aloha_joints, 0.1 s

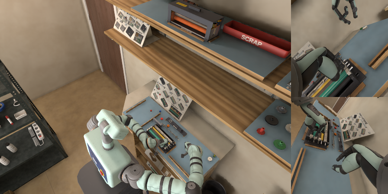R joints 95 84 -99 107 126 -39 -16, 497 -255 149, 0 0 -100, 58 82 0, 7, tips 13 26 104, 13 54 106, 5 36 62. L joints 61 12 -71 106 34 -110 119, 443 -112 75, 31 -15 -94, -93 15 -33, 0, tips 18 -37 68, 15 -38 104, 5 -36 63. Torso joints 246. Base. Camera -93 -564 1418, 40 53 -74, 78 -63 -3
[1.064, 0.217, -1.232, 1.851, 0.599, -1.914, 2.078, 0.00, 0.018, -0.037, 0.068, 0.015, -0.038, 0.104, 0.005, -0.036, 0.063, 1.660, 1.469, -1.732, 1.874, 2.197, -0.686, -0.285, 0.09, 0.013, 0.026, 0.104, 0.013, 0.054, 0.106, 0.005, 0.036, 0.062, 0.246, 0.000, 0.000, 0.000]

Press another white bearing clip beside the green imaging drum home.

[1.048, 0.205, -1.223, 1.886, 0.616, -1.974, 2.092, 0.00, 0.018, -0.037, 0.068, 0.014, -0.039, 0.104, 0.005, -0.036, 0.063, 1.662, 1.475, -1.735, 1.884, 2.189, -0.682, -0.279, 0.09, 0.013, 0.025, 0.104, 0.013, 0.054, 0.106, 0.006, 0.037, 0.062, 0.247, 0.000, 0.000, 0.000]
